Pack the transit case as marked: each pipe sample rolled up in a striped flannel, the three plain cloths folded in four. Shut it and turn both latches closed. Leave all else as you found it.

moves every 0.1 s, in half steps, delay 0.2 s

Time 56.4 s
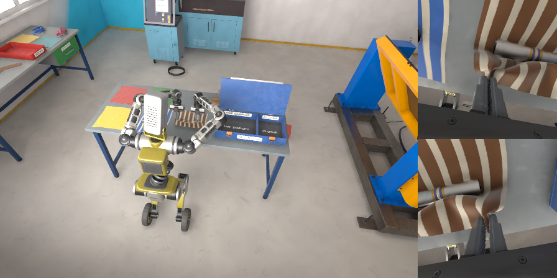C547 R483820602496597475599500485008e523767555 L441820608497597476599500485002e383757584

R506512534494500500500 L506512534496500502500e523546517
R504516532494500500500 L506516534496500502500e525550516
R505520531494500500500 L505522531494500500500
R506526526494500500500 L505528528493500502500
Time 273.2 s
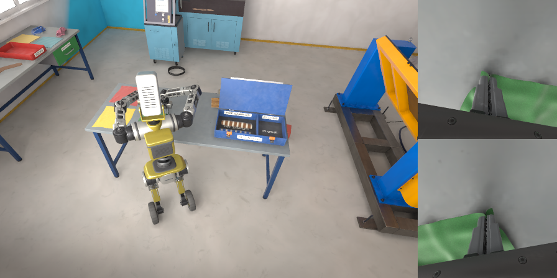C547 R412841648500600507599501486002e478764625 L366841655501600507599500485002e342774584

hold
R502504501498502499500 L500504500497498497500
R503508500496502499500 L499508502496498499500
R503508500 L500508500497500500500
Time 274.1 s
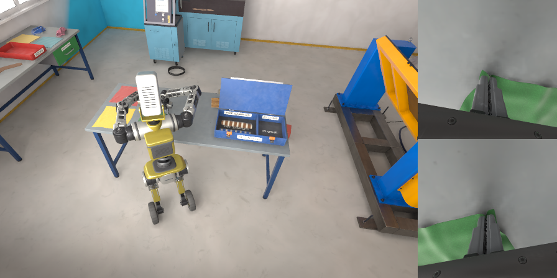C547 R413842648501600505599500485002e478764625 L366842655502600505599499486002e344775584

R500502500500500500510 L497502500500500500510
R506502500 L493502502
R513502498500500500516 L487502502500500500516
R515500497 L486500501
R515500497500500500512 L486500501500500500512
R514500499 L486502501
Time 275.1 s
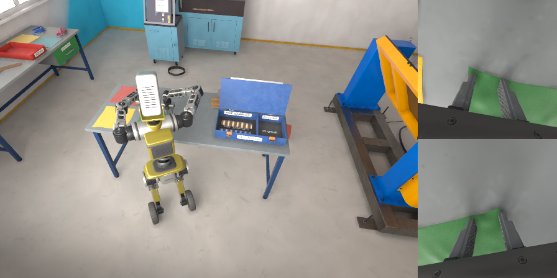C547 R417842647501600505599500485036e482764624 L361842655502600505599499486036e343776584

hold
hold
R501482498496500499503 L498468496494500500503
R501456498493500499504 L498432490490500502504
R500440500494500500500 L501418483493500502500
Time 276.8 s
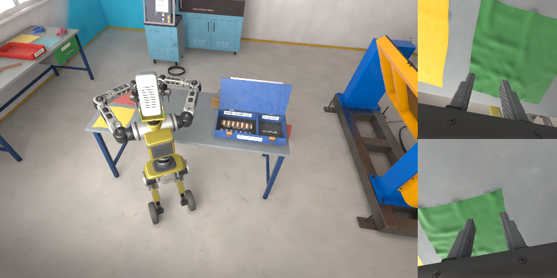C547 R410807649501600500599499485040e477750623 L365805618500600501599500486040e315749566

R440478507 L539494426e494478485
R435486508 L545498422
R437490510 L544498427
R459494505 L526498454
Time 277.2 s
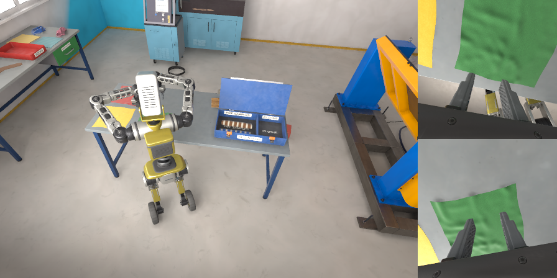C547 R397802651501600500599499485040e463748623 L374803602500600501599500486040e313745562

L510500485
hold
hold
hold
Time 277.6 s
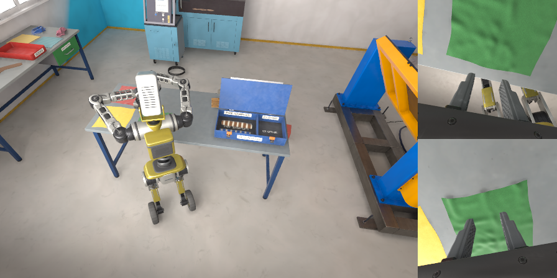C547 R392801651501600500599499485040e458748623 L377803596500600500599500486040e314744562

hold
R495536493 L505534497
R492574485 L511570493
R493590484 L511584493
R493588486 L510584495
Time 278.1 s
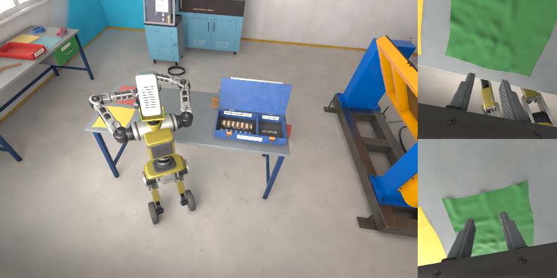C547 R391807650501600500599499485040e458752624 L378808595500600500599500486040e314748564

R495586490 L508582494
R496586492500498503500 L505582497e509534518
R498588493 L504582498
R498582499 L501576498
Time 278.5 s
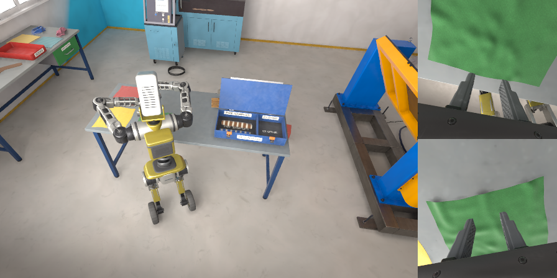C547 R390826648501600500599499485040e457761626 L380827594500600500599500486040e316756568

R500550500 L500546500
R500514500 L500514500
hold
R500500500
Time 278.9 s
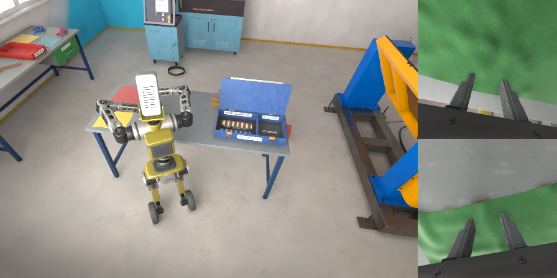C547 R389840647500600500599500486040e456766626 L380840594500600500599500486040e317762570

L499502502
R500504500 L499504502
R500510500 L499508502
R500512500 L499512502
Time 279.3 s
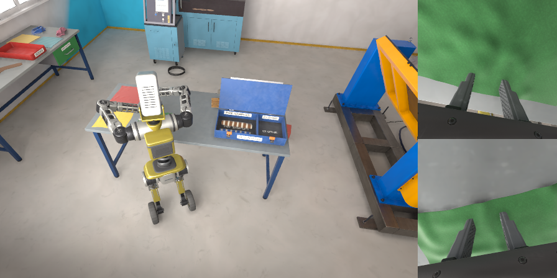C547 R390840647500600500599500486040e456767626 L380840594500600500599500486040e316762570

R500510500 L500510500
L500506500
R501502498
hold
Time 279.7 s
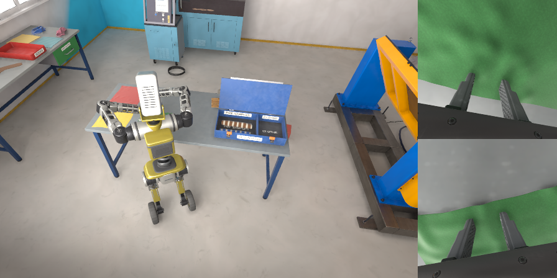C547 R390842647500600500599500486040e456768626 L380842594500600500599500486040e317763571

R500500500
hold
R500502500 L500500500
R500504500 L500502500
R500504500
R500506500 L500504500
R500506500498502499500
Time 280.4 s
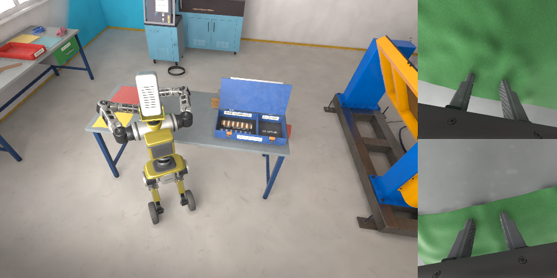C547 R390843647500600500599500486040e456768626 L380843594500600500599500486040e317763571

R500506500498502499490 L500504500500502500490
R500506500500500500490 L500504500500502500490
hold
R501506498500500500503 L500502500500500500503
R501506498498500499495 L500504500498500499495
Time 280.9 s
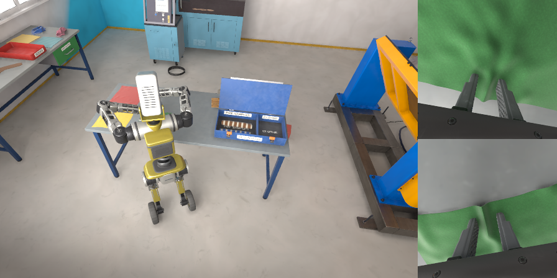C547 R389843647500600500599500485030e456768626 L380843594500600500599500485030e317763571

R502506501498500499490 L500504500498500499490
R500506500
R501506498500500500504 L500504500500500500504
R501506498500500500496 L500502500500500500495
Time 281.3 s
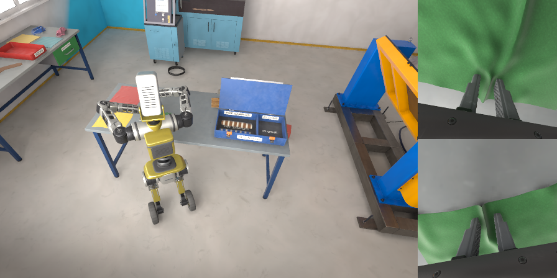C547 R389843647500600500599500485023e456768626 L380843594500600500599500485023e317763571

L498504499500500500490
hold
L500504500500500500503
R500506500498500499492 L500504500499500502494
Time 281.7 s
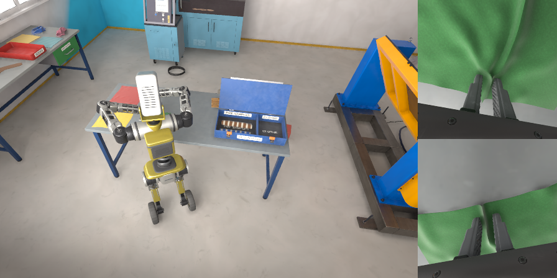C547 R389843647500600500599500485019e456768626 L380843594500600500599500485017e316763571

hold
hold
R502506501500500500500
R502508501500500500497 L498504499500500500496
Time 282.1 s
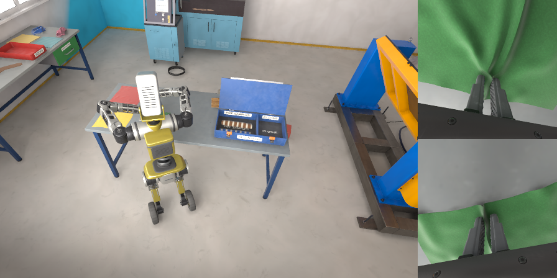C547 R389843647500600500599500485011e455768626 L381843594500600500599500485011e317763571

R500506500500500500504
R501506498500500500490 L499506502500500500495
hold
R502506501498500499500
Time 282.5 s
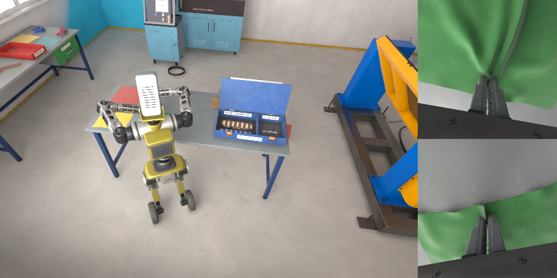C547 R389843647500600500599500485002e456768626 L380843594500600500599500485002e317763571

L498504499
R501508498
hold
L500506500
hold
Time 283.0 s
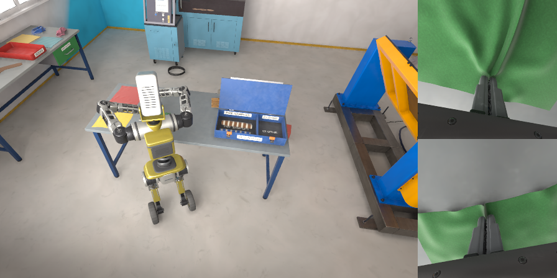C547 R389843647500600500599500485002e456768626 L380843594500600500599500485002e317763571

hold
R502484501 L500482500
R502460501 L500458500
R500444500 L500446500
R501446498 L498446499
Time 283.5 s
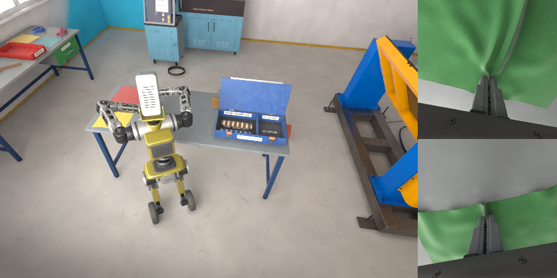C547 R390838647500600500599500485002e456766626 L380838594500600500599500485002e316761570

R500448500 L500448500498500499500
R500448500 L500448500
R500446500 L498446499
R500444497 L500444497
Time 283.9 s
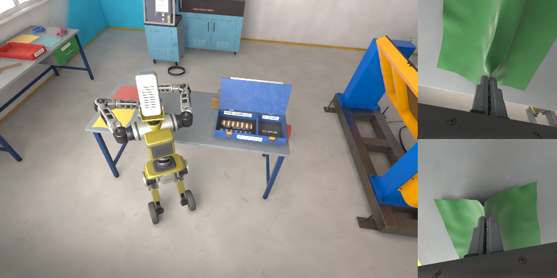C547 R390826647500600500599500485002e458760626 L380826594500600500599500485002e315755568

R498444493 L500444494
R496444489 L499444489
R494450485 L497450485
R494458479 L496458481
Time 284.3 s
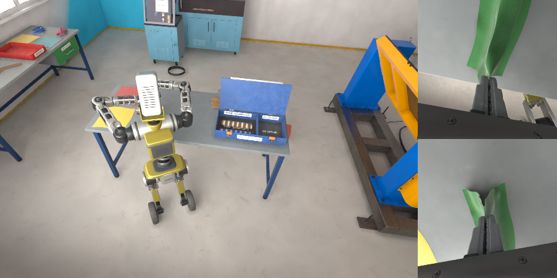C547 R389814646500600500599500485002e458754625 L380814593500600500599499485002e314749565

R492468472 L496468473e493476481
R491476464 L494476464
R490482453 L492482451
R489488448 L493488447
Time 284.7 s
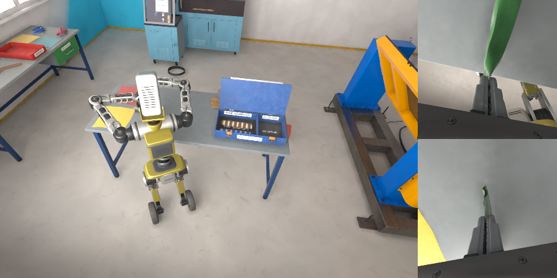C547 R388806639500600500599500486002e458750623 L379806586500600500599500485002e312744560

R493494465 L496494465
hold
hold
hold
